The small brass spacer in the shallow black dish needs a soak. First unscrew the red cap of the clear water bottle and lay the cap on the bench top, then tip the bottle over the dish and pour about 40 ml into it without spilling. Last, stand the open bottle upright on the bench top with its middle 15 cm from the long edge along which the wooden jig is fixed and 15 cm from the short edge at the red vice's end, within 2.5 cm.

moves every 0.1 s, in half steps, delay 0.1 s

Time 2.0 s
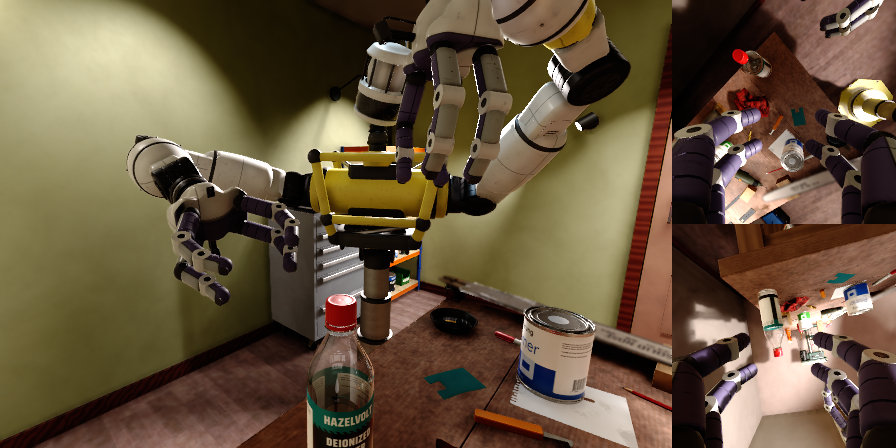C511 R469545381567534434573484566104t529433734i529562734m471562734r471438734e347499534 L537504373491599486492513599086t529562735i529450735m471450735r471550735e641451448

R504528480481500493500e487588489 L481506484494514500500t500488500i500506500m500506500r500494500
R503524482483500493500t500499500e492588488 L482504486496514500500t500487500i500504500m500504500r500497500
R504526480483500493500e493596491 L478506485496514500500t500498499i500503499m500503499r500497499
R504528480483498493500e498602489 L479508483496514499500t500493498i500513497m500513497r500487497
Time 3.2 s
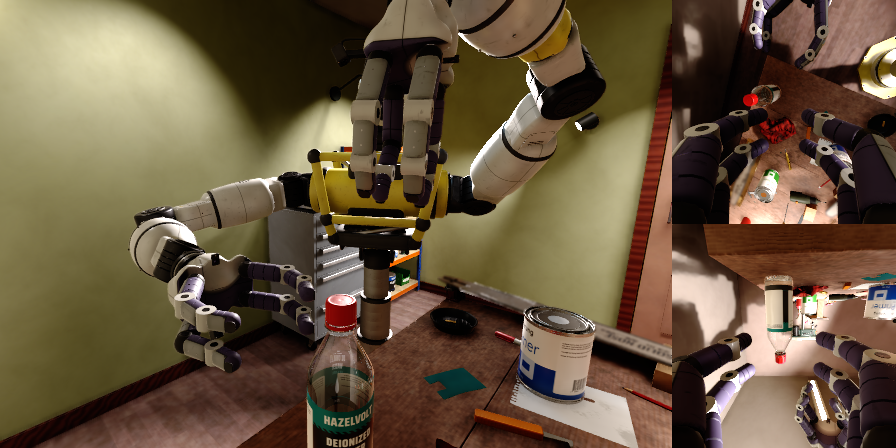C511 R477561363571505430570500572106t529434734i529566735m471566735r471434735e352557522 L520510360488598482537522590055t529541735i529460735m471460735r471540735e624460440

R517508485 L485504488494510500500
R507504494 L493500495
L499498502
hold
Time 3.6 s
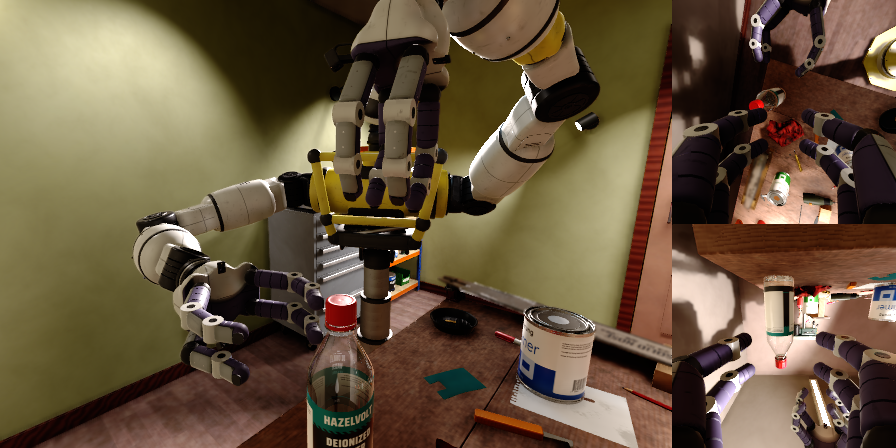C511 R480563360571504430570500571106t529434734i529566735m471566735r471434735e356561518 L517510358487597480543524587056t529541735i529459734m471459734r471541735e621462439

hold
R510504487t500505500i500495500m500495500r500505500
R519508473
R531514459t500505500
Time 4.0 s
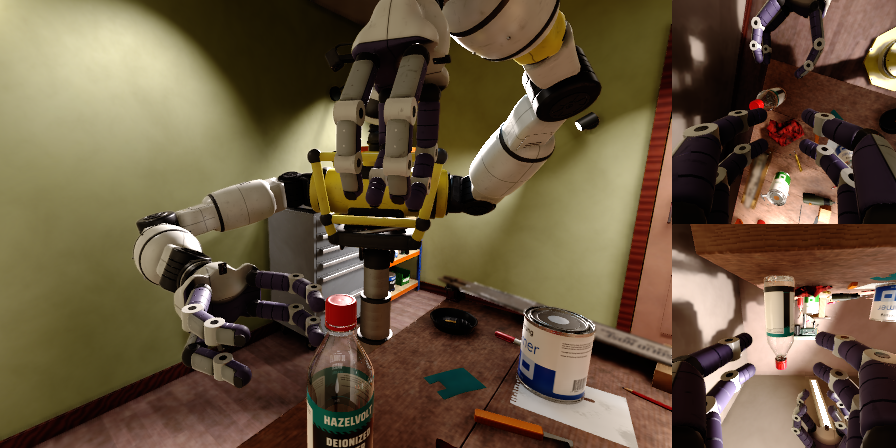C511 R482564357571504430570500571099t529438734i529563735m471563735r471437735e358562515 L517510358487597479542524587056t529541735i529459734m471459734r471541735e622461439

R538520448i500496499m500496499r500504499
R543518446t500507499i500489498m500489498r500511498
R544512448t500503500i500496500m500496500r500504500
R542506452t500499501i500502501m500502501r500498501
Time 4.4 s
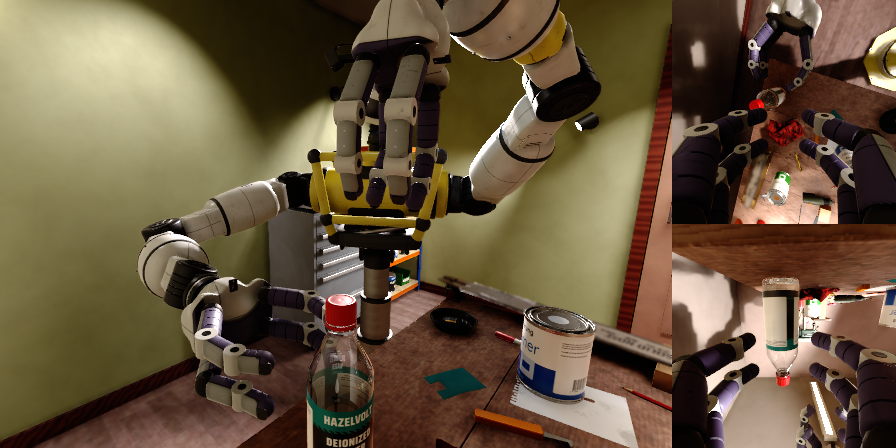C511 R491567346572504430570500572085t529444734i529554734m471555734r471445734e369566505 L517510358487597479542524587056t529541735i529459734m471459734r471541735e621461440

R539504460t500497501
R532502467t500498500
R526500472t500505500i500495500m500495500r500505500
R517500479
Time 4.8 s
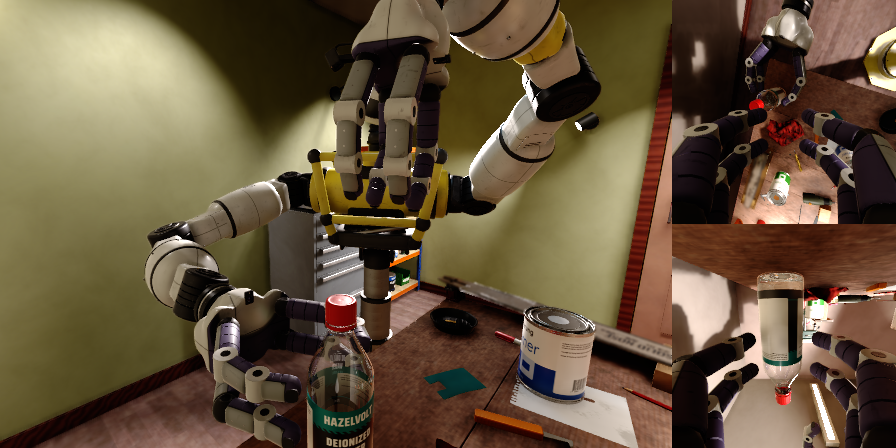C511 R498568339572504430570500572093t529441735i529559735m471559735r471441735e375567499 L517510358487597479542524587056t529541735i529459734m471459734r471541735e621461439

R514500486t500505500
R507500492t500505500i500495500m500495500r500505500
R503500499500502500500t500506500i500495500m500495500r500505500
R500500500t500506500i500494500m500494500r500505500
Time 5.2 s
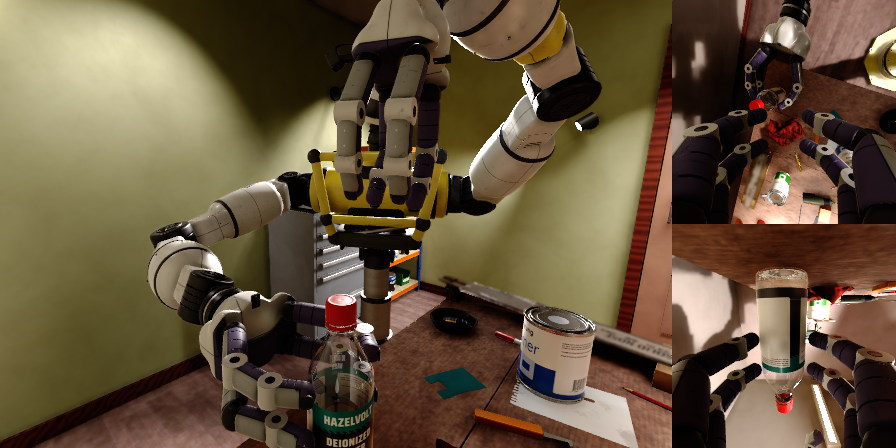C511 R501568336571504430570500571077t529449735i529552735m471552735r471448735e379566496 L517510358487597479542524587056t529541735i529459734m471459734r471541735e622461439

Rt500506500i500494500m500494500r500506500
Rt500500499i500494500m500494500r500506500
Rt500502499i500498499m500498499r500502499
Rt500509498i500489497m500489497r500511497
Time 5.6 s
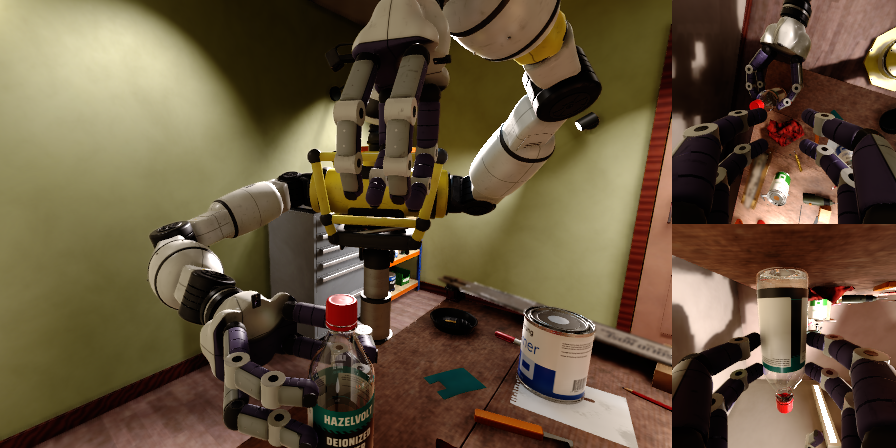C511 R500568336571504429571500571071t529451735i529548735m471548735r471451735e378566496 L517510358487597479542524587056t529541735i529459734m471459734r471541735e622461439

Rt500517496i500479494m500479494r500522494
R500498500t500521494i500472492m500471492r500529492
R499488502t500520495i500473493 L500504500
R499476504497500501500r500527493 L499508497
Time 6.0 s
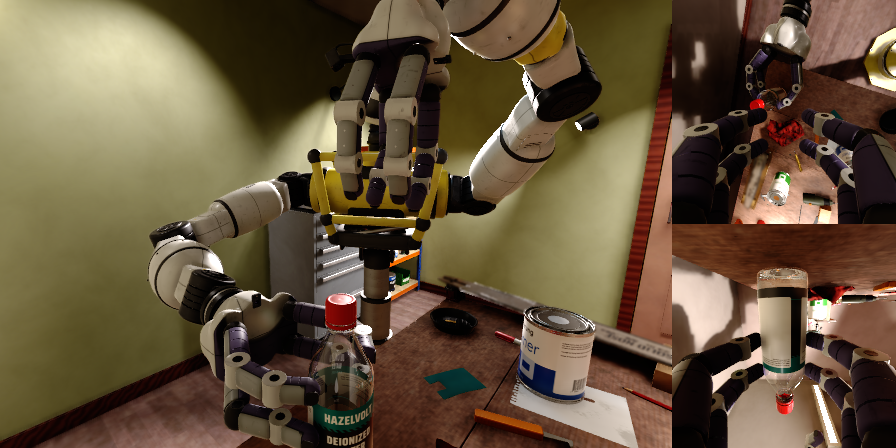C511 R501568336571504429571500571066t530454734i529546734m471546734r471454734e378565496 L517510358487597479542524587056t529541735i529459734m471459734r471541735e622461439

R500462515494500504500 L499512497
R502460533491500507500i500474493 L497514497
R500470549486500509500 L497518497
R500484560480498512500 L497522497
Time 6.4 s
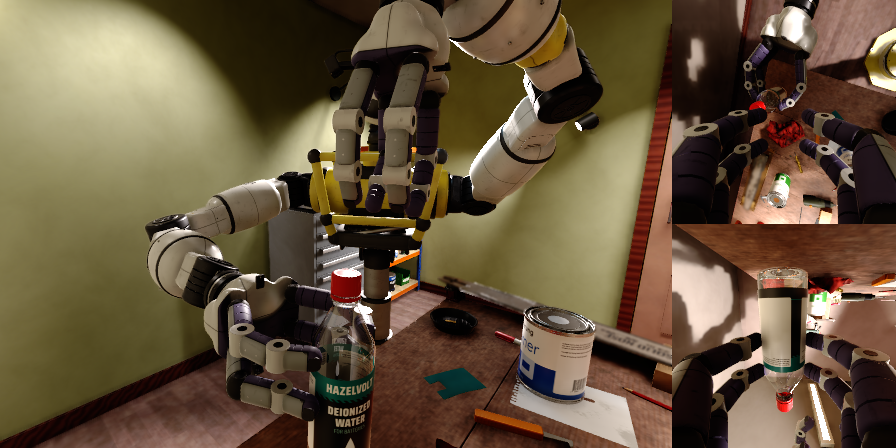C511 R501560343570502429571508570065t530455734i529545734m471546734r471454734e373559499 L517514357487597479542525587056t529541735i529459734m471459734r471541735e622463438

R500494554481498510500 L498528495
R503494546484498509500 L496528494
R503494536489498506500 L497522497
R501494524492498503500 L498514499
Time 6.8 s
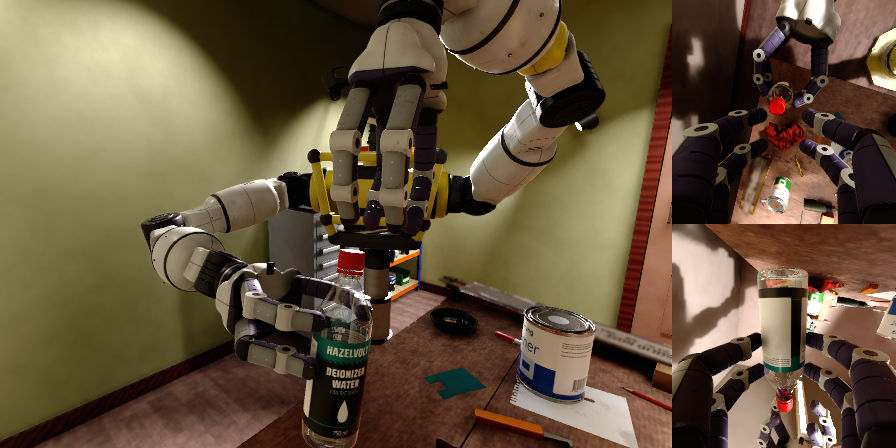C511 R501559352570499428570521568065t530455734i529545734m471546734r471455734e368560504 L516519356487597479542524587056t529541735i529459734m471459734r471541735e622465437

R502496511495496502500
hold
R501498498
L500500500
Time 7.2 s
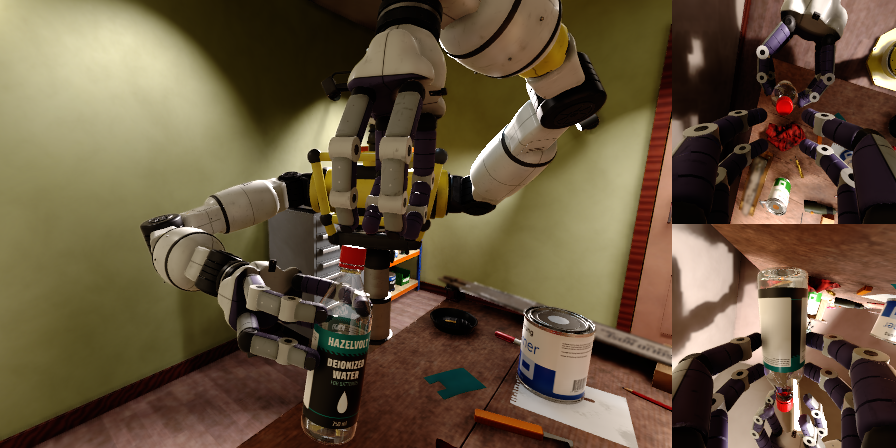C511 R501559354571498429569524568065t530455734i529545734m471546734r471455734e366562505 L516520356487597479542524587056t529541735i529459734m471459734r471541735e623466437

hold
hold
L497508501t500498499i500503499m500503499r500496499
L493516502t500493498i500510497m500510497r500489497
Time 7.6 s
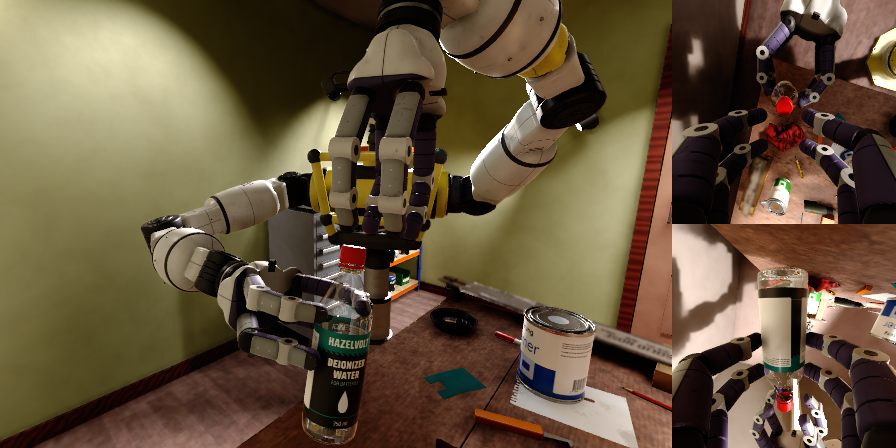C511 R501559354571498429569523568065t530455734i529545734m471546734r471455734e367562505 L516521356487597479542524587055t529540734i529460734m471460734r471540735e623466437

L491526501t500497500i500504500m500504500r500495499
L489532500t500493499i500511498m500511498r500489498
L493532497t500500501i500501501m500501501r500500501e497506497
L496524494t500497501i500502502m500502502r500499502
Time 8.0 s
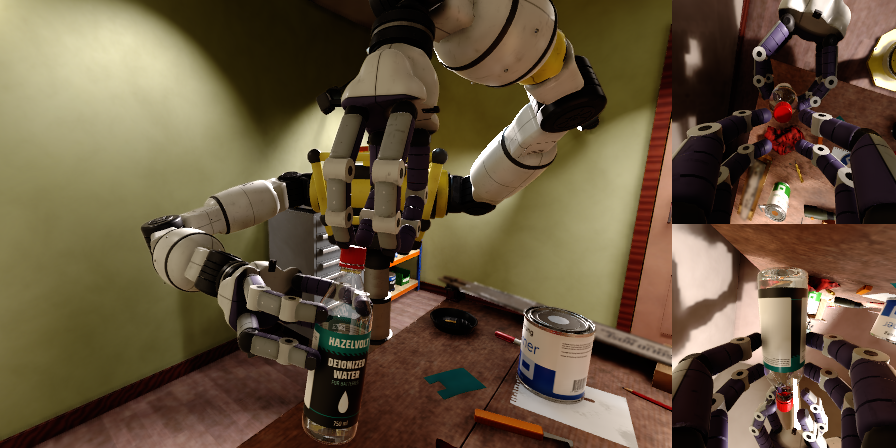C511 R501559354571498429569523568065t530455734i529545734m471546734r471455734e367562505 L514527356487597479542524587039t529534733i529470733m471470733r471530733e622468435

L499516497500500500500t500498501i500496502m500501502r500499502
L499512497t500496501r500497501
L498506499t500495500m500505500r500495500
L500502500t500495500m500505500r500495500
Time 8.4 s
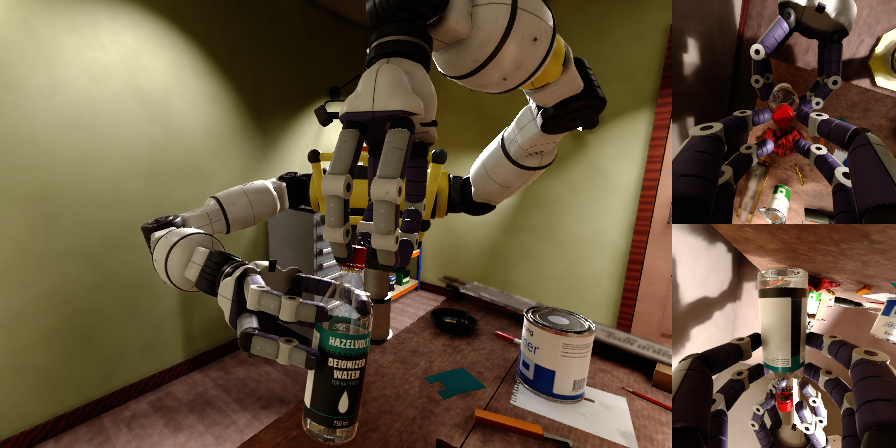C511 R501559354571498429569523568065t530455734i529545734m471546734r471455734e367562505 L513530355487597479542524587040t529531735i529466735m471470735r471529735e622469435

Lt500495500m500505500r500495500
Lt500495500m500505500r500495500
Lt500495500m500505500r500495500
Lt500501500m500505500r500495500
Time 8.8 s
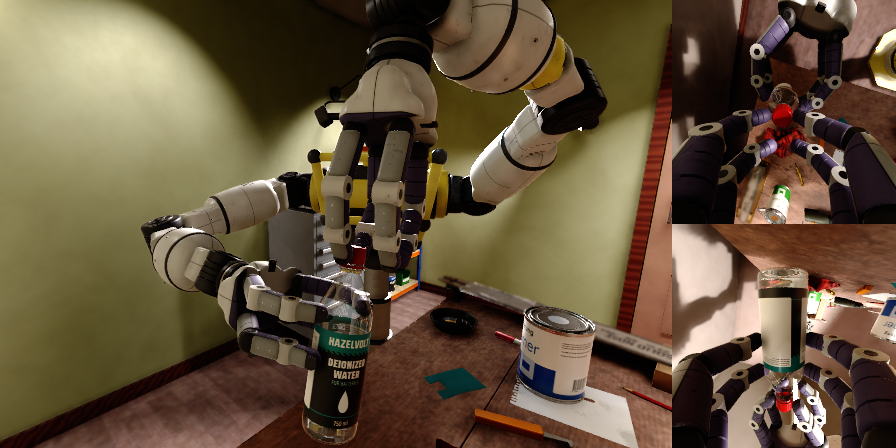C511 R501559354571498429569523568065t530455734i529545734m471546734r471454734e367562505 L513530355487597479542524587034t529525735i529466735m471476735r471523735e622469435

Lm500505500r500495500
Lm500505500r500495500
Lm500505500r500495500
Lm500505500r500495500
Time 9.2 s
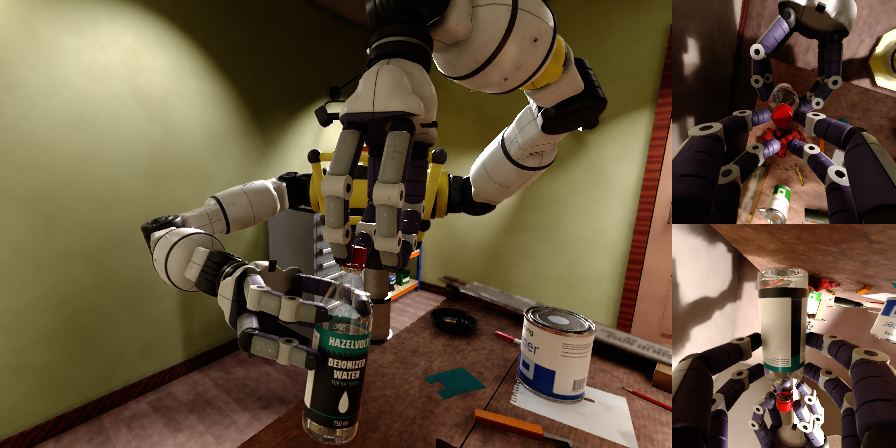C511 R501559354571498429569523568065t530455734i529545734m471546734r471455734e367562505 L513530355487597479542524587036t529527735i529466735m471482735r471517735e622469435

Lt500499500m500505500r500494500
Lm500505500r500494500
Lm500505500r500495500
Lt500495499i500506499m500505498r500495498
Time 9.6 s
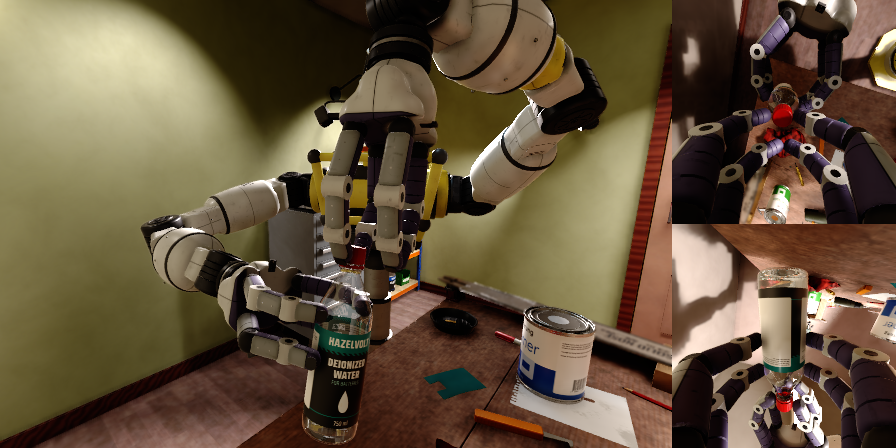C511 R501559354571498429569523568065t530455734i529545734m471546734r471454734e367562505 L513530355487597479542524587035t529527735i529466735m471488735r471511735e622469435

Lt500488496i500516495m500514493r500486493
Lt500480492i500528490m500526486r500474486
Lt500476489i500534486m500533481r500467481
hold
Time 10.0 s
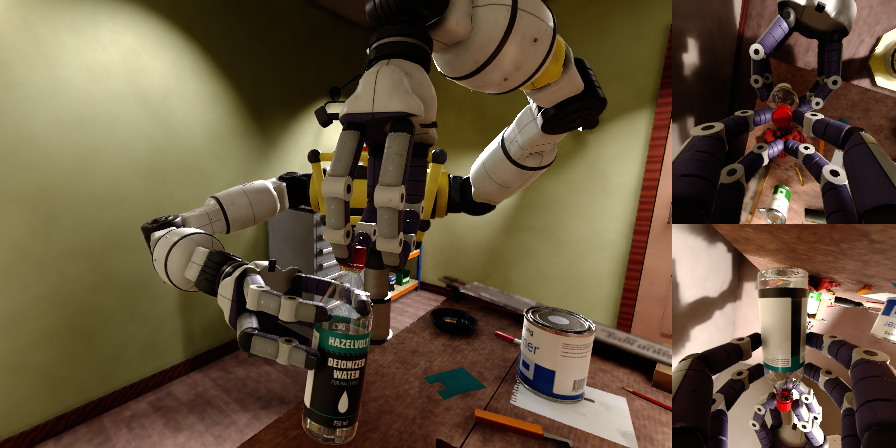C511 R501559354571498429569523568065t530455734i529545734m471546734r471454734e367562505 L513530355487597479542524587028t529523734i529470734m471490734r471509734e622469435

Lt500476489i500534486m500533482r500467481
L499498502500496500500t500476490r500467482
L501500503501490503500
L502500505502480505500
